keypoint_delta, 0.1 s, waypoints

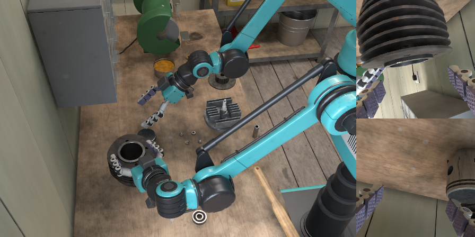R -114 900 866, -71 70 -13, 18 0 -98, 94. L -128 840 657, -44 37 82, -88 0 -47, 94. Camera 1877, 0 73 68, 100 0 0

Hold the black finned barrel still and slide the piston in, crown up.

R498499499504503501503503501 L499501500
